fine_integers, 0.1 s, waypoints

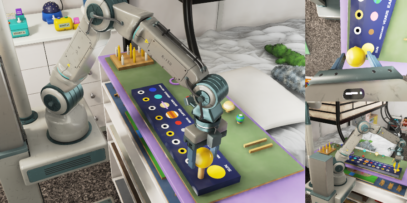R 355 -441 109, 0 1 -100, 99 13 0, 68. Base. Camera -49 -999 754, 34 76 -56, 91 -42 -1
35513,-44091,10949,-20683,-23561,-110,6767,0,0,0

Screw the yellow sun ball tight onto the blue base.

35490,-44151,10858,-14485,-27786,-74,6767,27,-1,5
